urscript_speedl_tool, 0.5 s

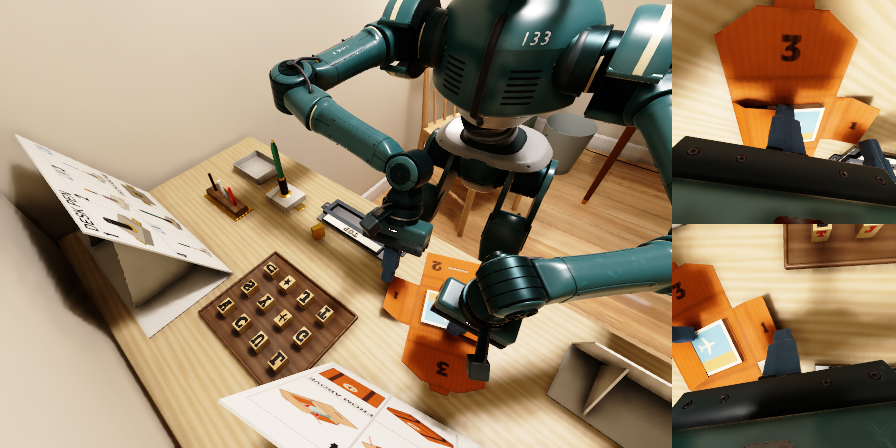R 60 529 365, -16 93 -32, -85 3 53, 0. L 163 545 261, -7 97 23, -84 -18 51, 0. Base. Camera 570, -5 72 69, 100 8 0

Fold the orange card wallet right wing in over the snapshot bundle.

speedl(in_tool([0.031, 0.016, 0.042, 0.17, 0.01, -0.17]), a=5) # right
rq_move(254) # right
speedl(in_tool([0.000, 0.000, 0.000, 0.00, 0.00, 0.00]), a=5) # left
rq_move(255) # left
set_base([0.000, 0.000, 0.000])
